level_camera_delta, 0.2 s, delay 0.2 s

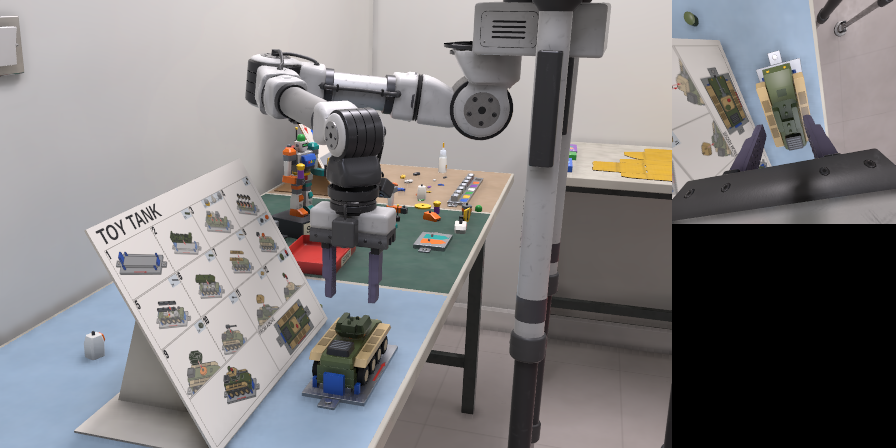R 25 401 1031, 0 100 0, 94 0 -33, 52. Base. Camera 520, 0 28 96, 100 -1 0

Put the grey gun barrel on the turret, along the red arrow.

R470474582498530499478 B500500500
